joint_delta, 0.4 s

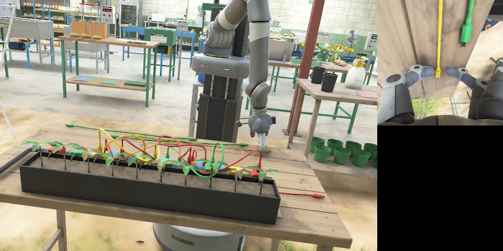R joints -38 52 8 124 65 10 135, 291 335 13, -15 18 -97, -94 -32 9, 24, tips 0 -25 157, 30 125 157, 0 23 160, -30 125 157. Torso joints 875. Base. Camera 1640 534 572, -87 -36 -34, -41 91 9

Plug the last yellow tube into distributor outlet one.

R519519518492512480487500t500499500i500499500m500500500r500501499 B500500500
